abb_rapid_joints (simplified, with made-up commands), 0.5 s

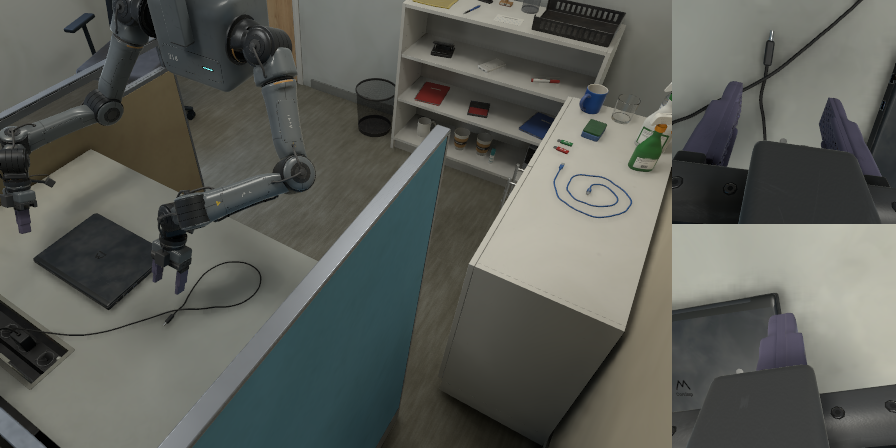R joints 24 15 6 73 -62 -60 57, 614 -295 853, 41 19 -89, 1 -98 -21, 0. L joints 27 34 -33 93 -69 -54 106, 539 229 858, 38 -5 -92, 5 -100 7, 66. Torso joints 479. Base. Camera 1024 1071 1953, -59 -37 -71, -53 85 -1
T_ROB_R: MoveAbsJ [23.7,15.3,6.0,73.0,-62.0,-59.8,56.6], v10, fine, tool0;
T_ROB_R: g_MoveTo 0.0;
T_ROB_L: MoveAbsJ [27.4,33.8,-32.8,92.6,-69.0,-54.1,105.6], v10, fine, tool0;
T_ROB_L: g_MoveTo 66.0;
Set_torso [479.0];
Set_base [0.0,0.0,0.0];

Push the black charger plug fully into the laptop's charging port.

T_ROB_R: MoveAbsJ [24.0,15.2,6.4,73.4,-63.3,-60.5,57.6], v150, fine, tool0;
T_ROB_R: g_MoveTo 0.4;
T_ROB_L: MoveAbsJ [27.8,33.7,-32.5,93.0,-70.5,-54.2,106.9], v150, fine, tool0;
Set_torso [426.3];
Set_base [-0.1,0.0,0.0];
